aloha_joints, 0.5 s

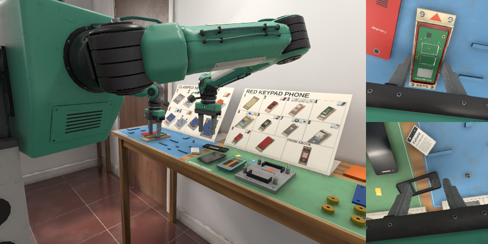R joints 103 36 -114 102 -83 72 -107, 583 -164 84, 0 0 -100, 18 98 0, 56. L joints 79 34 -91 104 80 -86 60, 548 114 31, -1 0 -100, -18 -98 0, 56. Torso joints 578. Base. Camera -192 -579 305, 80 56 -21, 58 -82 3
[1.381, 0.589, -1.582, 1.821, 1.395, -1.501, 1.055, 0.51, 1.801, 0.621, -1.991, 1.775, -1.440, 1.260, -1.870, 0.51, 0.578, 0.000, 0.000, 0.000]

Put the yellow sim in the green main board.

[1.396, 0.591, -1.570, 1.829, 1.411, -1.519, 1.058, 0.51, 1.801, 0.621, -1.991, 1.775, -1.440, 1.260, -1.870, 0.51, 0.578, 0.000, 0.000, 0.000]
